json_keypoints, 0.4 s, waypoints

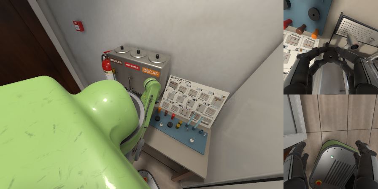R 224 -234 436, -3 -15 -99, -89 -45 9, 126, tips 18 -74 147, 18 74 147, -18 74 147, -18 -74 147. L 407 462 930, 30 32 -90, -72 70 0, 20, tips 19 18 146, 18 -18 146, -18 -17 146, -18 17 146. Base. Head 58 46. Camera 74 69 1507, 37 59 -72, 85 -53 0
{"right": {"points": [227.4, -216.4, 554.4, 288.9, -201.4, 429.0, 159.1, -267.0, 442.6], "thumb": [18.4, -73.9, 146.6], "index": [18.4, 73.8, 146.7], "middle": [-18.4, 73.8, 146.7], "ring": [-18.4, -73.7, 146.7]}, "left": {"points": [370.1, 423.9, 1037.7, 392.2, 475.9, 930.0, 421.1, 447.9, 929.9], "thumb": [19.0, 17.8, 145.7], "index": [18.4, -18.4, 145.7], "middle": [-18.4, -17.0, 145.7], "ring": [-18.4, 17.2, 145.5]}, "base": [0.0, 0.0, 0.000], "head": [1.017, 0.797]}

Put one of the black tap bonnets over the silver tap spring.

{"right": {"points": [227.4, -216.4, 554.5, 288.9, -201.4, 429.1, 159.1, -267.0, 442.7], "thumb": [18.4, -73.8, 146.7], "index": [18.4, 73.6, 146.7], "middle": [-18.4, 73.6, 146.7], "ring": [-18.4, -73.6, 146.7]}, "left": {"points": [275.4, 561.1, 1058.4, 300.5, 605.0, 948.9, 316.6, 585.4, 947.6], "thumb": [18.2, 6.0, 140.9], "index": [18.4, -2.0, 139.7], "middle": [-18.4, -0.8, 139.3], "ring": [-18.4, 2.2, 139.7]}, "base": [-0.1, 0.2, 0.000]}
